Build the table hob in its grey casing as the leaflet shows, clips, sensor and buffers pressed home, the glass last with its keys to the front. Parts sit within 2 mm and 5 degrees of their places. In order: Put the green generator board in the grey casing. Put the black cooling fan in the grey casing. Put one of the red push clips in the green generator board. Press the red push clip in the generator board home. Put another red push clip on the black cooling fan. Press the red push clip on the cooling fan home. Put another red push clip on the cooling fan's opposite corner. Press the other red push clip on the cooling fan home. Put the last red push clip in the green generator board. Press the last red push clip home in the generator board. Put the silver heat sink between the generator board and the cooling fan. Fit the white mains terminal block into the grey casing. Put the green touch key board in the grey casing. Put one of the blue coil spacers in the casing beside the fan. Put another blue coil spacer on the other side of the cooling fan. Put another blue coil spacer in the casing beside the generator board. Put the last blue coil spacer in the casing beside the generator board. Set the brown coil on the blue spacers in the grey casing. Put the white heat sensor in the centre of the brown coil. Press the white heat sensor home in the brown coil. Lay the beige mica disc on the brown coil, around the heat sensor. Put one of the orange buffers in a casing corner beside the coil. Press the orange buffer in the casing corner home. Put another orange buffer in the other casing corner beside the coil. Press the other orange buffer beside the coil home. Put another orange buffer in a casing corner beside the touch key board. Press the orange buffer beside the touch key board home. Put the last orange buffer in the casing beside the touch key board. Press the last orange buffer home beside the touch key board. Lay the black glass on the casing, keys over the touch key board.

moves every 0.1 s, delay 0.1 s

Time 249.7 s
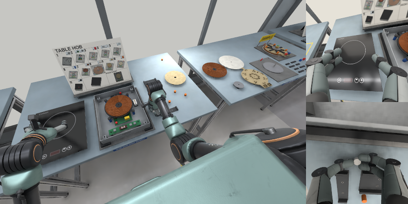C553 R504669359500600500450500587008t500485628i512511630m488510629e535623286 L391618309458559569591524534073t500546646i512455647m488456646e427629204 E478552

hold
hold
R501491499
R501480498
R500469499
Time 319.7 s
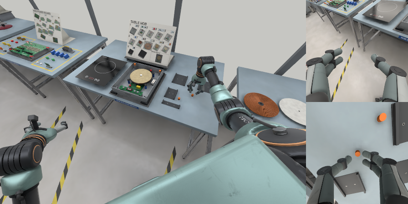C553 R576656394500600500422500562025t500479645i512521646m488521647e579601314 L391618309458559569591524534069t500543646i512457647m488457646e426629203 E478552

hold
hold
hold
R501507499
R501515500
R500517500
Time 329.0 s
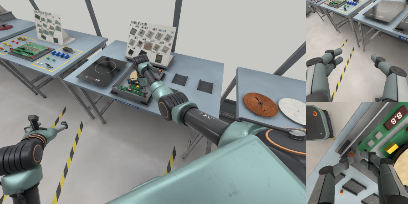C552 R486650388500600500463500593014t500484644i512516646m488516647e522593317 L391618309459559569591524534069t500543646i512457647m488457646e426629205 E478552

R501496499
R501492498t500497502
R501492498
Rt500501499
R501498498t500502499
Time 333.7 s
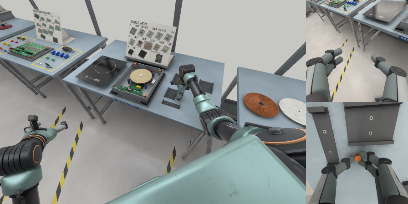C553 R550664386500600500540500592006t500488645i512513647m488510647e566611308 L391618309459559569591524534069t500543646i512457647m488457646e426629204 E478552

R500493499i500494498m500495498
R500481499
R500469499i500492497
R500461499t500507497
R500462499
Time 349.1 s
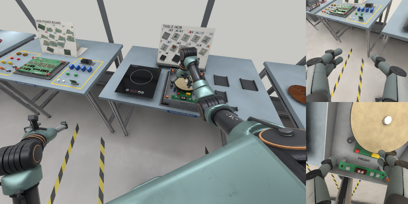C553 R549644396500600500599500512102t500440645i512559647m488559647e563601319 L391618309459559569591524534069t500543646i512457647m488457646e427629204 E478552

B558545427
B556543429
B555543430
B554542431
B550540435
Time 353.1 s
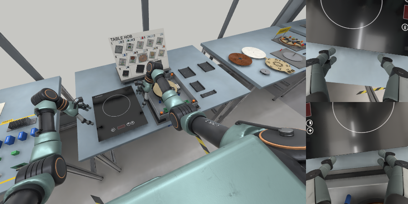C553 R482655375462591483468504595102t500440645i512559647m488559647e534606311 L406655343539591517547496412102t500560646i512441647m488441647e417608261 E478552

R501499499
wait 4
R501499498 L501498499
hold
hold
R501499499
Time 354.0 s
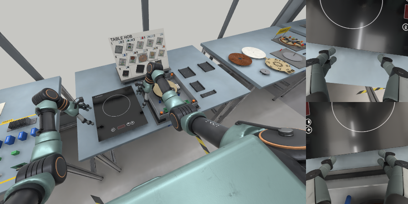C553 R482655375462591483469504595102t500440645i512559647m488559647e534606311 L406655343539591517547496412102t500560646i512441647m488441647e417608261 E478552

hold
R501502499 L501502499
R502509499500500501500 L501509499
R502514499 L502514499500501500500
R502515499 L502515499
R500511499 L502511499
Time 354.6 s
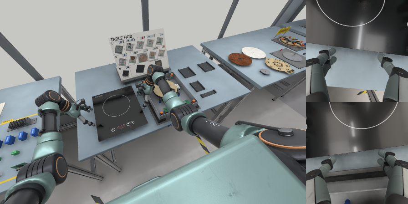C553 R483660375461590483468504595102t500440645i512559647m488559647e535606311 L407660343539591516546496411102t500560646i512441647m488441647e418608261 E478552

R498505498 L503505500
R496499497 L505500501
R496498496 L505498501
R496499496 L505498501
R495499496 L507498501
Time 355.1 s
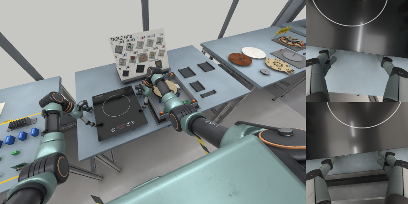C553 R481662375461591483469504595102t500440645i512559647m488559647e534606310 L408662344539591516546496412102t500560646i512441647m488441647e419608261 E478552

R494498496 L507498501
hold
Lt500501499
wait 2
Rt500502500i500498500m500499500 Lt500498500i500502500m500502500
Rt500506501i500495501m500497501 Lt500494501i500505501m500505501
Rt500510501i500493501m500494501 Lt500491501i500507501m500507501
R495498497i500493501 Li500507501m500506501
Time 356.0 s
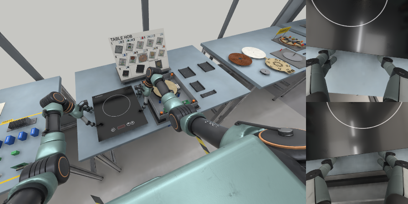C553 R481662375462591483468504595100t500442646i512559646m488558647e534606310 L409662344538591516546496412098t500558645i512441646m488443647e419609261 E478552

R495496497 L506496502t500493501
R496493497t500505500i500493501m500497500 L506493502i500507501m500502500
R496489497t500503500i500494501m500499500 L506489501t500498501i500506501m500500499
R495484496t500501500i500496501 L506484501t500501500i500505501m500499500
R495479496t500498500i500497500m500501499 L506480500i500504501m500497500
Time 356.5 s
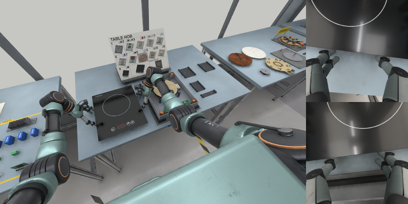C553 R481660374462591483469504595090t500448646i512557647m488553648e534606309 L409660343538591516547496412091t500553646i512442647m488448647e420609261 E478552

R495476496t500498500i500498500m500502499 L506476501t500502499i500503500m500497500
R495473496t500497500 L506474501
R495473497i500499500m500502500 L505473501i500502500m500498500
R495472497t500498500 L505472501t500501500
R495473496 L506473501
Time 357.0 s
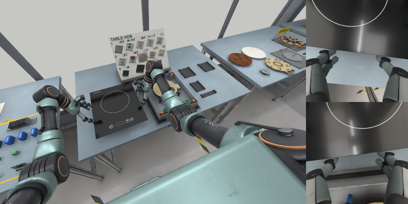C553 R481649374462591484469504595094t500445646i512557647m488555647e534606310 L409649343538591516547496412095t500556646i512442647m488445647e419607262 E478552

R496477496 L506478501
Rt500498499 L506487500t500501500
R495493497m500501499 Lm500499499
Li500501500
Rt500498500m500501500 L505496501
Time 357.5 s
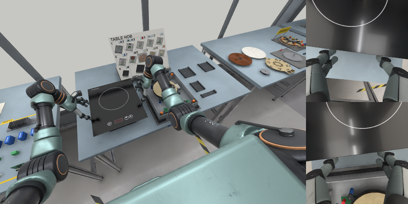C553 R481644374462591483469504595094t500444646i512556647m488556647e533605311 L409643343538591516547496412096t500556646i512442647m488444647e418607262 E478552

B500497500
B500490500
Lt500501500 B500480501
B500468501
Ri500501500 B500458501
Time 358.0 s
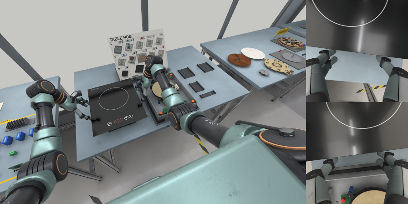C553 R482643375462591484469504595095t500444646i512556647m488557647e537605312 L410644344539591516547496412096t500556646i512442646m488443646e423607264 E478552

B500451502
B500444502
B501437502
B501434502
B500433503
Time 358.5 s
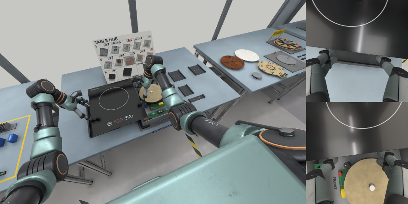C553 R482643374462591483469504595095t500444646i512556647m488557647e537605312 L409644344538591516547496412096t500556646i512442646m488443646e422607264 E478552

B500433503
B500434502
B501440502
B501445502
B500451502
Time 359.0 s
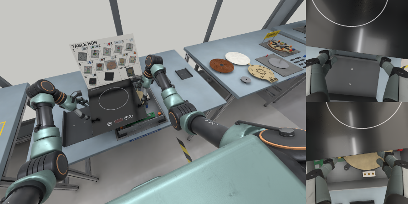C553 R481644374461591483469504595095t500444646i512556647m488557647e535605312 L409643343538591516547496412096t500556646i512442646m488443646e420607263 E478552

B500460501
B500470501
B500480501
hold
hold
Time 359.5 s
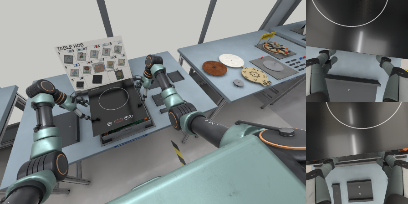C553 R481644374461591483469504595095t500444646i512557647m488557647e532605310 L408643343538591516547496412096t500556646i512442646m488443646e417607262 E478552

hold
hold
hold
hold
R502499498 L511499503
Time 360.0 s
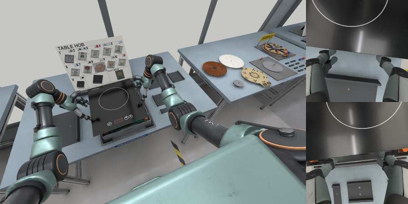C553 R481644374462591483469504595095t500444646i512557647m488557647e534605311 L409644343538591516547496412096t500556646i512442646m488443646e419607262 E478552

R504503498 L514503504
R506506498501501501500 L515506505501501499500
R506506498 L515505505502502500500
R506506498500501502500 L516506505
R505505499 L515505505
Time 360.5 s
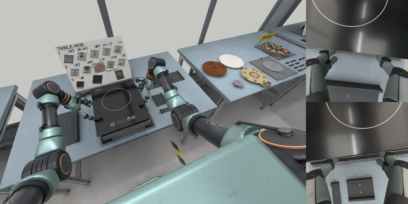C553 R486648375462591484470504595095t500444646i512557647m488557647e537607310 L413648345538591516545497411096t500556646i512442646m488443646e422608263 E478552

R502502498 L512502503501501499500
hold
hold
hold
R493496496 L504497500
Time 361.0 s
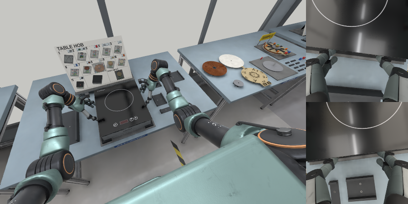C553 R488650375461591484471504596095t500444646i512557647m488557647e539608310 L415650346538591516545497411096t500556646i512442646m488443646e423608263 E478552

R492497496 L503499500501500499500
R492499496 L503500500
R494500496 L504500500
R495500496 L505500500
R495500496 L506500500
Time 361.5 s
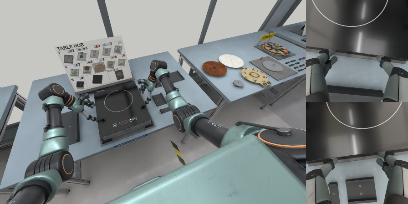C553 R487652375461591484471504595095t500444646i512557647m488557647e538608309 L414652346538591516545497411096t500556646i512442646m488443646e422608263 E478552

R495500496 L506500501
R495500497 L506501501
R495500497 L506500501
R495500497 L506500501
hold
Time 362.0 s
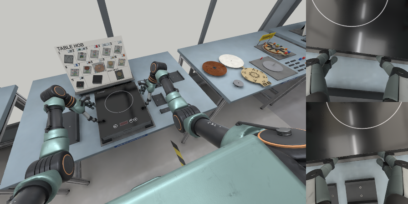C553 R487654375461591484471504595095t500444646i512557647m488557647e538608309 L414654346538591516545497411096t500556646i512442646m488443646e423608263 E478552

R495497496
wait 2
R496497497 L504497500
R498497498 L503497500
R499497498 L501498499
R500497499 L500498499
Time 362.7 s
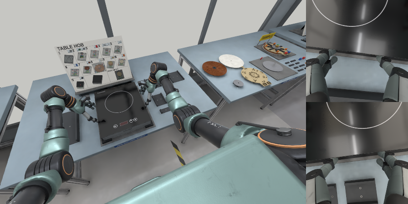C553 R487654376460590484470504595095t500444646i512557647m488557647e538608310 L414654346539591516545497411096t500557646i512442646m488443646e422608263 E478552

R502497499 L499498498
R503497500 L498497498
R503498500 L497498497
R503498500 L497498497t500502500m500499500
R503492499t500499500m500501500 L499493498
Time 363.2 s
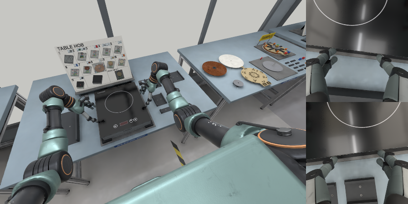C553 R488654376460590484470503595097t500443646i512557647m488557647e539608310 L413654346539591516545497411096t500557646i512443647m488443646e421608263 E478552

R502485499 L500485498
R501478499 L500477498
R501472499 L500472498
R500469499 L500470499
R500470499 L500470499
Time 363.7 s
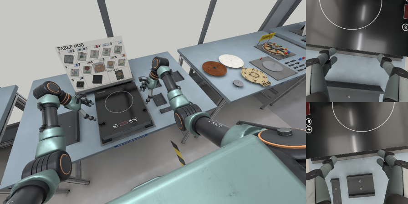C553 R489643376460590485470503595098t500442646i512557647m488557647e539606312 L412643345539591517545497411098t500559646i512443647m488443646e420607264 E478552

R501469499 L500469499
R501472499500500499500 L500473498
R501482499 L500482499
R500493498 L500492499
hold
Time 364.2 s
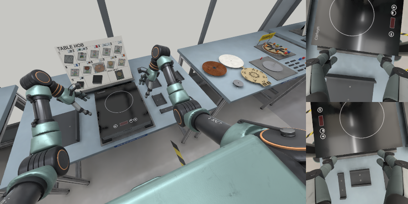C553 R489631376461591485471503596098t500442646i512557647m488557647e538604314 L412631346539591517545497411098t500559646i512443647m488443646e419604266 E478552

hold
hold
hold
hold
L500499498
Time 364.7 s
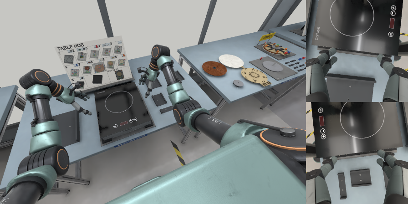C553 R489631376461591484470504595098t500442646i512557647m488557647e538604314 L412631345539591516545497411098t500559646i512443647m488443646e419604266 E478552

R500499499
hold
hold
hold
hold
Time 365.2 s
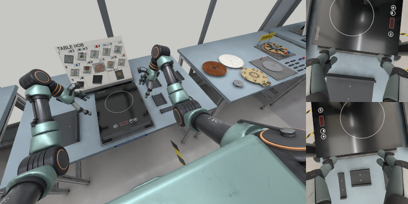C553 R489631376461591484470504595098t500442646i512557647m488557647e538604314 L412631345539591516545497411098t500559646i512443647m488443646e419604266 E478552

done
